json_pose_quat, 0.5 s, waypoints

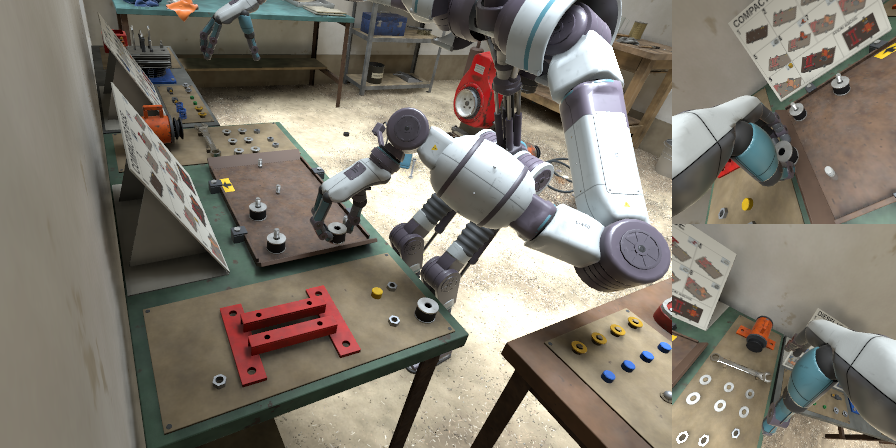R 627 -466 258, 0 0 -100, 99 -15 0, 119, tips 21 -14 152, 30 130 154, 6 130 155. L 585 213 77, 0 -1 -100, -100 -1 0, 33, tips 21 -31 153, 34 -84 154, 9 -85 154. Base. Camera 979 856 608, -42 -70 -57, -89 44 12
{"right": {"position": [0.627, -0.466, 0.258], "rotation": [0.001, 0.757, 0.653, -0.001], "gripper": 0.119, "thumb": [0.021, -0.014, 0.152], "index": [0.030, 0.130, 0.154], "middle": [0.006, 0.130, 0.155]}, "left": {"position": [0.585, 0.213, 0.077], "rotation": [0.004, 0.709, -0.705, 0.000], "gripper": 0.033, "thumb": [0.021, -0.031, 0.153], "index": [0.034, -0.084, 0.154], "middle": [0.009, -0.085, 0.154]}, "base": [0.000, 0.000, 0.000]}

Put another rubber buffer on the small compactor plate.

{"right": {"position": [0.626, -0.466, 0.258], "rotation": [0.000, 0.757, 0.653, 0.001], "thumb": [0.021, -0.013, 0.152]}, "left": {"position": [0.533, 0.054, 0.103], "rotation": [0.003, 0.706, -0.708, 0.001], "gripper": 0.019, "thumb": [0.022, -0.044, 0.150], "index": [0.033, -0.077, 0.153], "middle": [0.009, -0.079, 0.153]}}
